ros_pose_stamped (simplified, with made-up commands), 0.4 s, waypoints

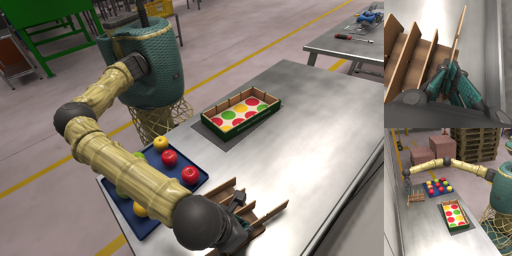R 899 -580 51, 20 42 -88, 90 -44 0, 2. Camera 966 -766 599, -51 54 -67, 80 58 -14
pose: {position: {x: 0.8992, y: -0.5800, z: 0.0508}, orientation: {x: -0.825, y: -0.512, z: -0.203, w: 0.129}}
gripper: {position: 0.0023}

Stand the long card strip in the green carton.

pose: {position: {x: 0.8991, y: -0.5806, z: 0.0643}, orientation: {x: -0.825, y: -0.512, z: -0.203, w: 0.128}}
gripper: {position: 0.0000}
